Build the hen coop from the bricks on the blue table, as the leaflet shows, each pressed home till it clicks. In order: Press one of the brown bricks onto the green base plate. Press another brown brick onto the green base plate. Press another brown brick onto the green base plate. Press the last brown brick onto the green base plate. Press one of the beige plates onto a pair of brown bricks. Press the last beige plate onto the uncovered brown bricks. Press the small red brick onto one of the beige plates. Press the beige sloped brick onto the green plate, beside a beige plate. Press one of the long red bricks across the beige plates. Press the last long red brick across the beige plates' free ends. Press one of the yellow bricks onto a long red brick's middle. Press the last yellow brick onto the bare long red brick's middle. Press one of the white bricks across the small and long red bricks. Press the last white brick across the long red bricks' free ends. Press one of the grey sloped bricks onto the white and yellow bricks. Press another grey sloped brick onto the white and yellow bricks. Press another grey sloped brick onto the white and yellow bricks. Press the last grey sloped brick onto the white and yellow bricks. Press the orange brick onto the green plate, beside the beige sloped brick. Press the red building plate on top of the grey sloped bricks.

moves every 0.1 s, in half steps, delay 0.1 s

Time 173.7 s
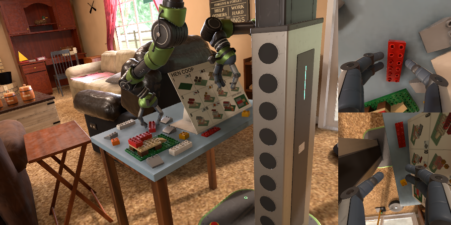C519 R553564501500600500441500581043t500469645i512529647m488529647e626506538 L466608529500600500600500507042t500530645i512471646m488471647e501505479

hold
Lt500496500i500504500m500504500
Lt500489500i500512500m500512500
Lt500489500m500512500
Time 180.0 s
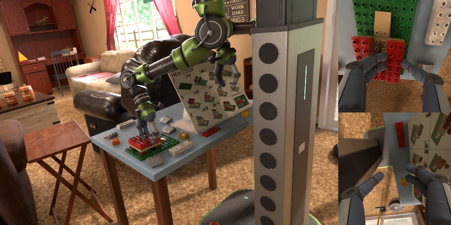C519 R553564501499600500441500581043t500469645i512529647m488529647e626506538 L469600468497600504561505421025t500521644i512479646m488479646e535508456

L504506498
L507508498
L507512498
hold
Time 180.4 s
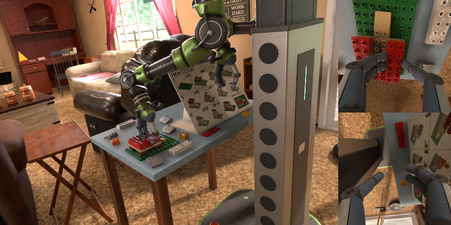C519 R554564501499600500441500581043t500469645i512529647m488529647e626506538 L469600468496600504561506421025t500520644i512478646m488479646e535508456

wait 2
L504506498t500478491i500522491m500523491
L501500499t500485495i500515495m500516495
Lt500495499i500505499m500506499
L501500499500500500500t500501500i500499500m500499500
Lt500502500i500498500m500498500
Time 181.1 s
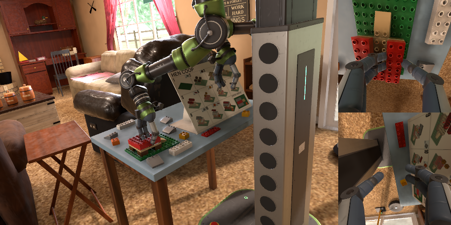C519 R553564501499600500441500581043t500469645i512529647m488529647e626506538 L469600468496600504561506421028t500522644i512477646m488477646e535508456

Lt500502500i500498500m500498500
hold
L501496499
L501478499
L501462499
